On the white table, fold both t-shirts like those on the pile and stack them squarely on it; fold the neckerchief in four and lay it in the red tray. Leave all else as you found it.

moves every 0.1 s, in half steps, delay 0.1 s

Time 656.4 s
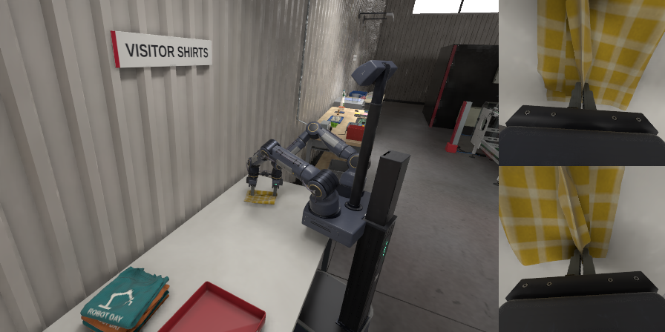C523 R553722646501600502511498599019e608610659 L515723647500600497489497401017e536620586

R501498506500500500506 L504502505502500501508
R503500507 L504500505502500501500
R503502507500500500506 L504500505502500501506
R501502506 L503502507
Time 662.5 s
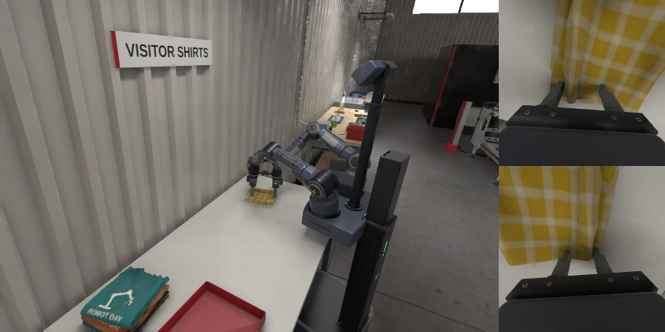C523 R553723650500600501511499599043e609611661 L516723654500600501490501401070e538624590

hold
L501504498
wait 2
L501494498
L501490498
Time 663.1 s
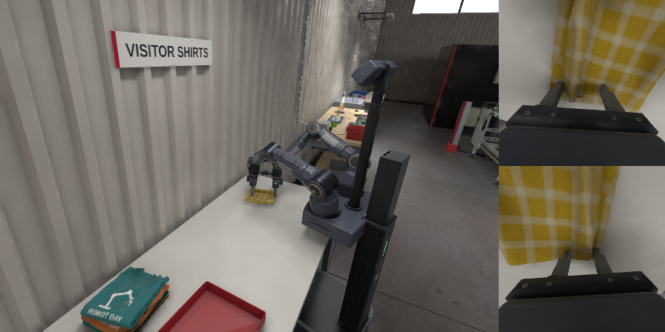C523 R553723650500600502511498599042e609611661 L516723654500600500490500401070e538624590

L501482498
L501474498
L501470498500502500500
L501472498
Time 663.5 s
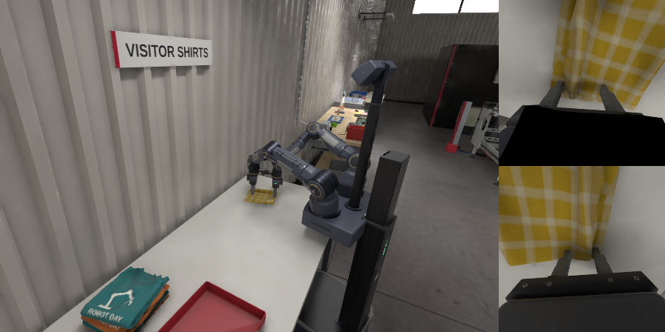C523 R553723650500600501511499599042e609611661 L516719654500600501490501401071e538621589

L501476498
L501482498
L501490498
hold
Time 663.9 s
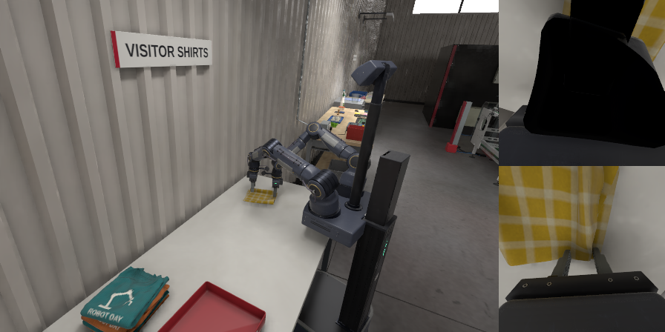C523 R553723650500600501511499599042e609611661 L516715654500600500489500401071e538618588

hold
hold
L504502498
L505504496500500500490
L503508495
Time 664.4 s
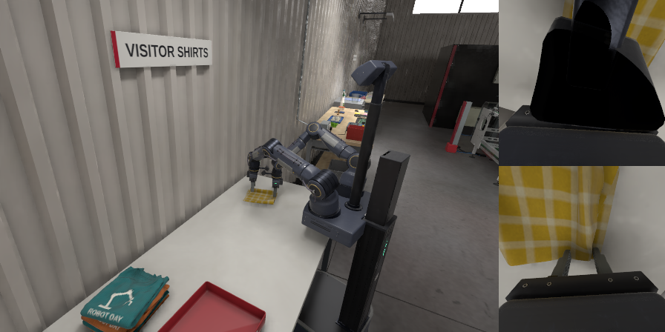C523 R553723650500600501511499599042e609611661 L516715654500600500489500401071e538618588

L504510493
L504514493
L503514495500500500491
L502514497
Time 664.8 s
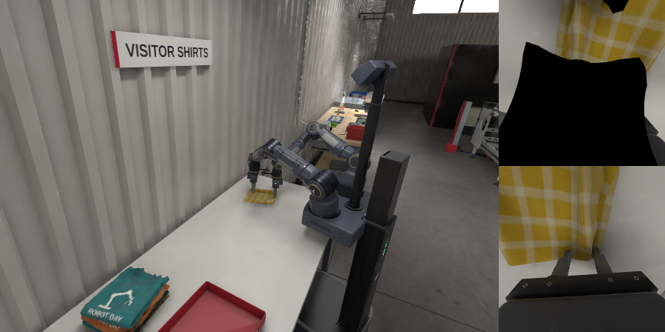C523 R553723650500600501511499599042e609611661 L517717653500600500489500401054e538619588

L502512497
L501510496
L501510496
L501510496
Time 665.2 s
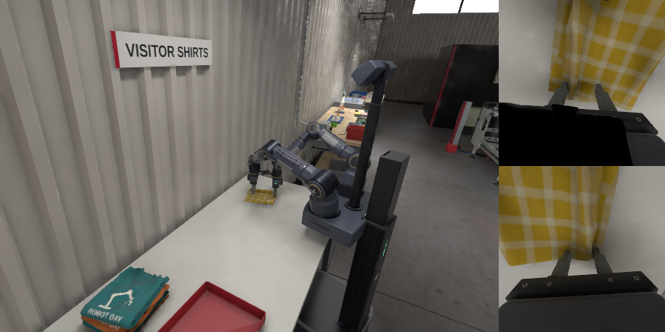C523 R553723650500600501511499599042e609611661 L517720653500600500489500401051e537621588

L501510496
L501508496
L502504497
L502500497
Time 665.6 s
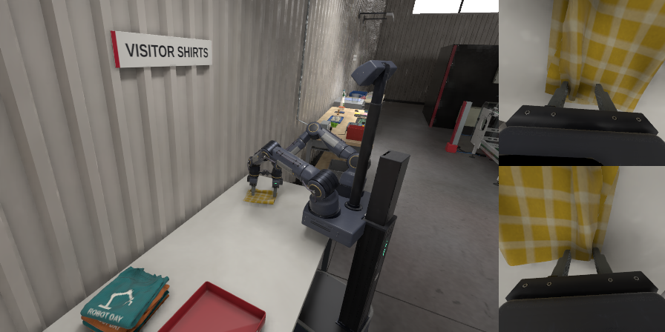C523 R553723650500600501511499599042e609611661 L517722652500600500489500401051e537622588

hold
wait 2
L503500499
L503502499
L501504498
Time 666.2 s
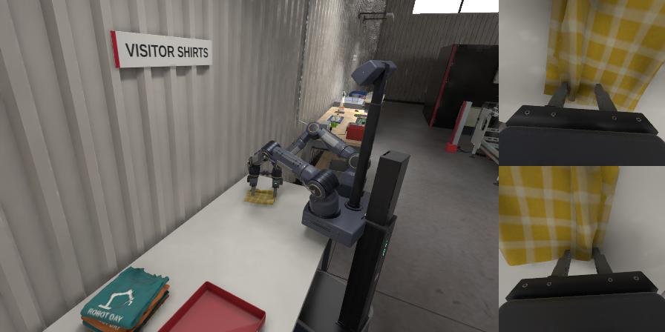C523 R553723650500600501511499599042e609611661 L517723652500600500489500401051e537622588

L501506498
L501506498
hold
hold
hold
L501504498
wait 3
L503504499500500500505
L502504501
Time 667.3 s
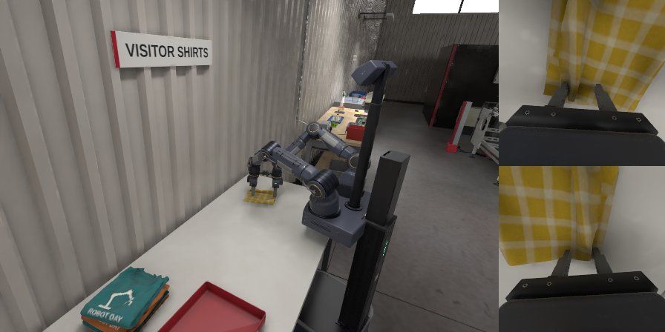C523 R553723650500600502511498599042e609611661 L517723652500600500489500401051e537622588

L502504504500500500510
L502504504
L502504504500500500506
L504504505
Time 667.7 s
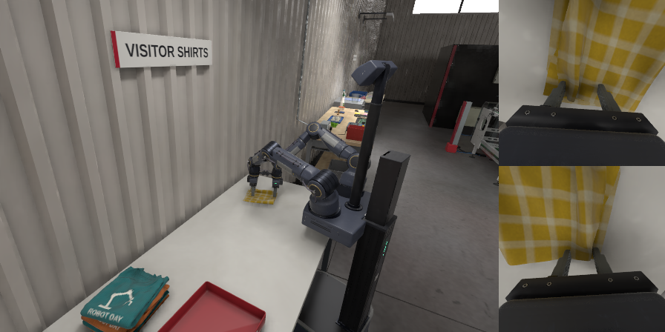C523 R553723650500600502511498599042e609611661 L517723653500600501489501401066e537623589

L504504505500500500505
L504504505
L502504504500500500505
L502504504
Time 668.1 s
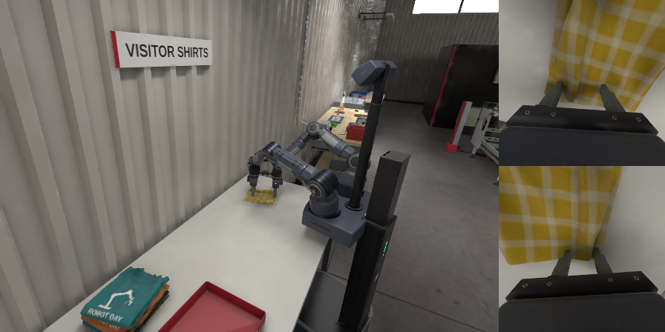C523 R553723650500600502511498599042e609611661 L517723654500600501489501401076e538624590

L502504504499500502506
L504504505
L503504502498500499500
hold
